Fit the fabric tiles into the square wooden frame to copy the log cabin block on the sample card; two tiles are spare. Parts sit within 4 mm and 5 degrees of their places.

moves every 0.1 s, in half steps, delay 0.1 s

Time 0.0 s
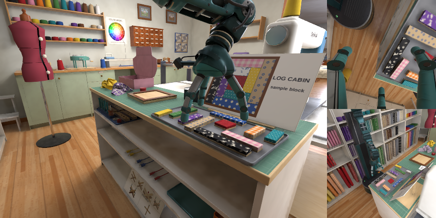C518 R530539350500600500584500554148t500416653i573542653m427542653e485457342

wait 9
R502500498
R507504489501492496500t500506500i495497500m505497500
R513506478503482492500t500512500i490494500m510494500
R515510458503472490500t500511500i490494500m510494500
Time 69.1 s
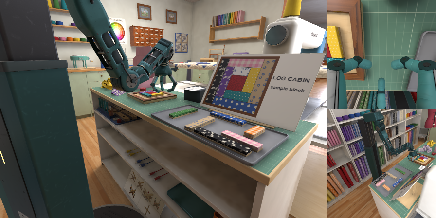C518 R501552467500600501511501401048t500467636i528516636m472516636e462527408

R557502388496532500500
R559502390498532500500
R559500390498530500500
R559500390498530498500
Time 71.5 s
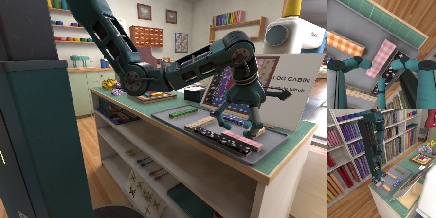C518 R556559358500600500418500442048t500467636i528516636m472516636e482520368

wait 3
R500504500502500498500t500499502i502501502m498501502
R500508498505500493500
R498514498509500489500
R496518499510500487500
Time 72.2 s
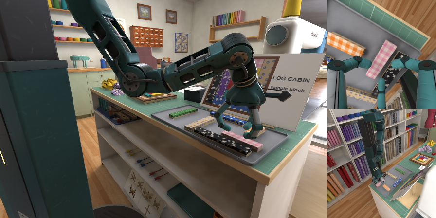C518 R556560358503600502418504442050t500466638i529517638m471517638e481521368

R496522499507502491500
R498520498503502494500
R500516500502500498500
R500510500
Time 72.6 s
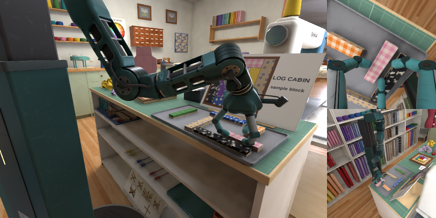C518 R556564358510599506418511443051t500466638i529517638m471517638e477523368

R498506496i500500501
R493502495
R491500495
R493500495
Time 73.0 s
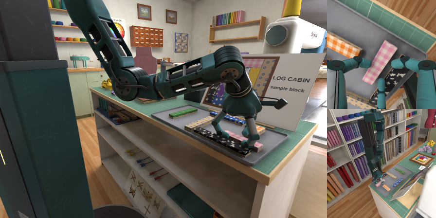C518 R555565357509599507419511443050t500466638i529517638m471517638e476523367

R496496497
R500492500498500502500
R507496505493500511500
R513502510488500518500
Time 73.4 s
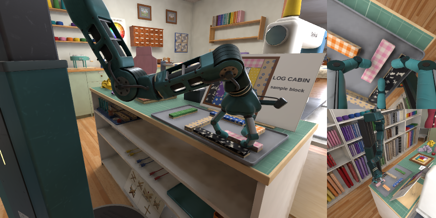C518 R555564357508600506418510443051t500466638i529517639m471517638e476523367

R511506509490500513500
R504510503495500507500
R500510500
R498508500
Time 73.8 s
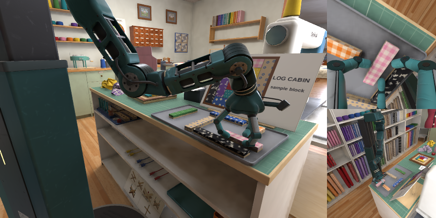C518 R556565358499600500418500443051t500466638i529517639m471517638e481521368

hold
hold
hold
hold
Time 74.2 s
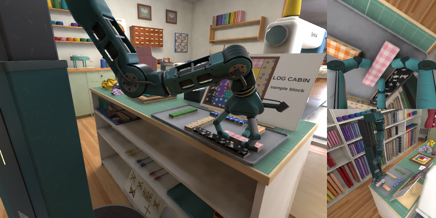C518 R556566358500600500418500443051t500466638i529517639m471517638e480521368

Rt500503498i498499498m503498498
Rt500508498i493496498m508496498
Rt500501500i499499500m501499500
Rt500501499i497498498m503498498
Rt500501498i498499498
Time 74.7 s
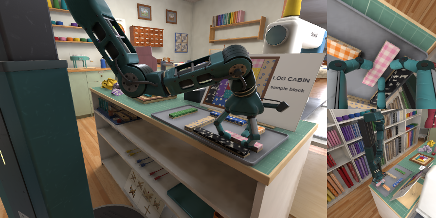C518 R556566358500600500418500443043t500470637i526515637m474515637e480521368

Rt500503498i496498497m504498497
hold
Rt500505499i496497498m504497499
R500498500i496498499
R500484500
R499466504
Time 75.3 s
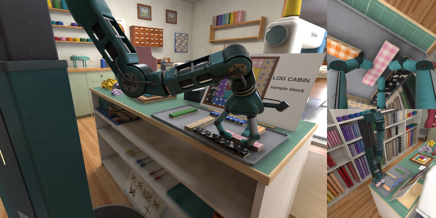C518 R556566358500600500418500443039t500470637i523513635m477513636e480521368

R491448521500494500500t500506497m504498498
R481442545500486500500
R465450577500478500500
R454466604500470500500
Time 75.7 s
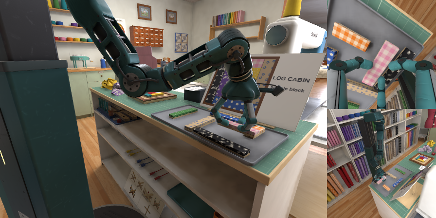C518 R554555364500600500422500438038t500470637i523513636m477513636e481521370

R450482619500464502500
R448492621500460502500
R448498619500460502500
R448498621502458500500
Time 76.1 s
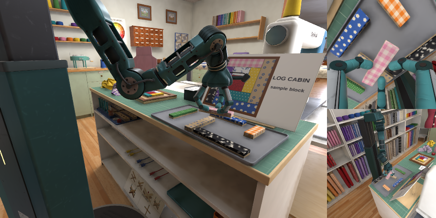C518 R543552388500600499440500420038t500470637i523513636m477513636e476525379

R449498623502454500500
R448498621500452502500
R448498619500452502500
R448498619502450502500
